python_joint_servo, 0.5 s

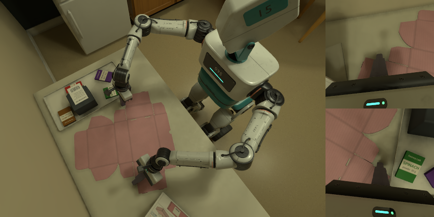R joints 98 38 -100 82 90 -78 44, 581 -228 794, 18 1 -98, 0 -100 -1, 0. L joints 98 23 -113 66 -107 48 -124, 740 175 799, 63 0 -78, 0 -100 1, 0. Torso joints 210. Base. Camera 654 265 1808, -22 -31 -92, -83 56 1
right.servo_j([1.709, 0.671, -1.741, 1.431, 1.572, -1.369, 0.765])
right.gripper.move(0.000)
left.servo_j([1.717, 0.403, -1.973, 1.156, -1.868, 0.841, -2.163])
left.gripper.move(0.000)
torso.move(0.210)
base.move(0.000, 0.000, 0.000)

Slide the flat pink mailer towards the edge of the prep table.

right.servo_j([1.713, 0.683, -1.740, 1.487, 1.565, -1.374, 0.810])
left.servo_j([1.754, 0.468, -1.905, 1.156, -1.542, 1.144, -2.431])
